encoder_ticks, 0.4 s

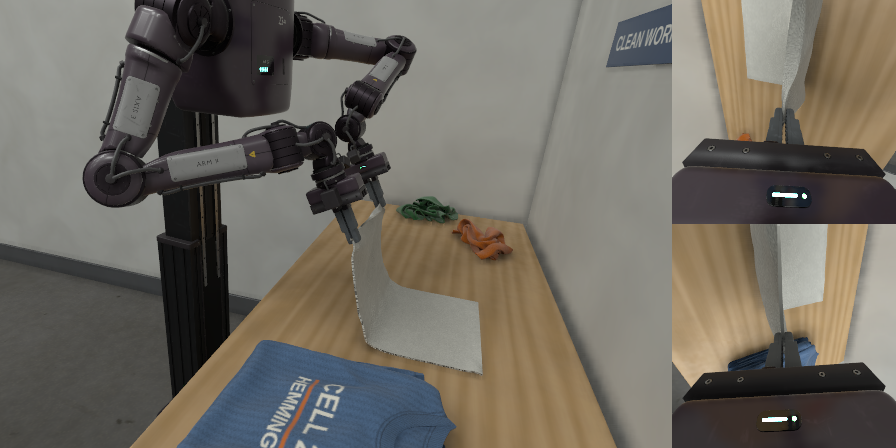R joints -10 26 -30 129 -17 -83 -39, 392 -104 1048, 44 3 -90, 89 7 44, 3. L joints 87 40 -119 130 -67 -48 91, 375 150 1048, 45 4 -89, -89 -7 -45, 4. Torso joints 940. Base. Camera 630 -850 1372, -33 88 -36, 93 37 7
1930,2348,1710,3511,1857,1105,1609,3,3035,2505,694,3527,1282,1496,3081,4,940,0,0,2048

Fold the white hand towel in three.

1871,2373,1695,3499,1863,1124,1627,0,2973,2488,660,3512,1328,1485,3067,1,939,0,0,2048
